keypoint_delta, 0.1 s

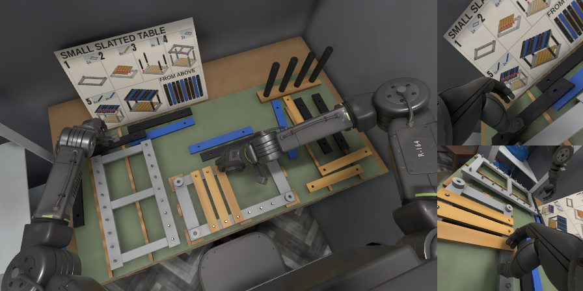R 54 773 239, 8 100 -1, -99 8 13, 38, tips 13 14 104, 20 65 106, 5 65 106, -9 33 56, -18 33 49. L -358 748 339, 0 100 0, 35 0 -94, 38, tips 13 -14 104, 20 -65 105, 6 -64 105, -9 -34 55, -19 -34 49. Base. Camera 847, 2 92 38, 100 -2 0

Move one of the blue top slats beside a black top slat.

R494497543485503480497499518t499501500i500500500m500500500r500500500l500500500 L500501500498499505501499496t500500500i500500500m500500500r500500500l500500500 B500500500
